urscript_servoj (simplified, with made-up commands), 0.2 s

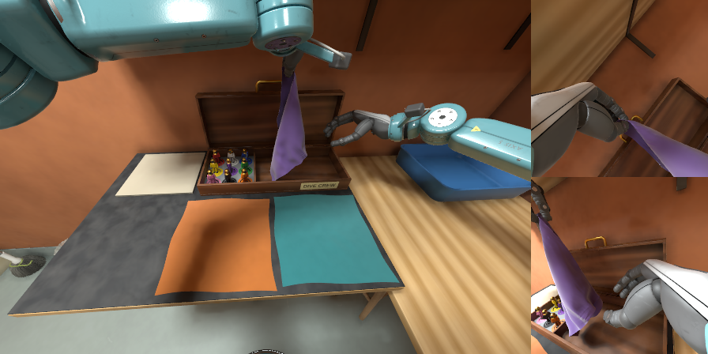R joints 97 63 -87 91 -48 29 -167, 618 -215 169, 2 83 -56, 99 7 14, 37, tips 15 21 124, 21 73 125, 4 73 125. L joints 129 4 -93 83 48 -70 72, 630 -79 331, 58 -3 -82, -78 26 -56, 0, tips 16 -44 122, 21 -55 124, 4 -55 124. Torso joints 228. Base. Head -3 43. Camera 184 -4 427, 73 -4 -68, -5 -100 0
right: servoj([1.7014, 1.0970, -1.5200, 1.5822, -0.8432, 0.5127, -2.9118])
right: rq_move(157)
right: set_thumb([0.015, 0.021, 0.124])
right: set_index([0.021, 0.073, 0.125])
right: set_middle([0.004, 0.073, 0.125])
left: servoj([2.2585, 0.0760, -1.6213, 1.4470, 0.8438, -1.2197, 1.2615])
left: rq_move(255)
left: set_thumb([0.016, -0.044, 0.122])
left: set_index([0.021, -0.055, 0.124])
left: set_middle([0.004, -0.055, 0.124])
set_torso([0.228])
set_base([0.000, 0.000, 0.0000])
set_head([-0.0508, 0.7499])

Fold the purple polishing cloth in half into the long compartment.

right: servoj([1.6639, 1.0738, -1.4700, 1.5523, -0.8398, 0.5618, -2.9139])
right: rq_move(155)
right: set_thumb([0.015, 0.020, 0.124])
left: servoj([2.2259, 0.1578, -1.6109, 1.5101, 0.8090, -1.0869, 1.2221])
left: set_thumb([0.017, -0.052, 0.119])
left: set_index([0.020, -0.047, 0.121])
left: set_middle([0.004, -0.054, 0.123])
set_base([0.000, 0.000, 0.0001])
set_head([-0.0509, 0.7475])
